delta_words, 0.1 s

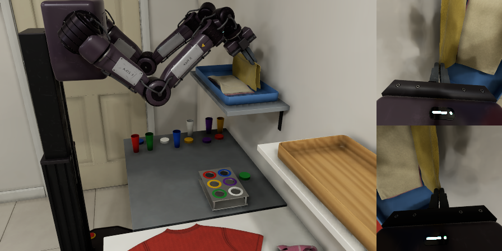R 249 286 1217, 61 78 14, 76 -62 18, 2. L 203 287 1418, 61 78 14, -77 62 -17, 3. Base. Camera 797, 0 42 91, 100 1 0

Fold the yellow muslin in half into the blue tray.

R left 19 down 10 near 4 tipaway 0 close 1 L left 19 down 10 near 4 tipright 1 open 3 B500500500
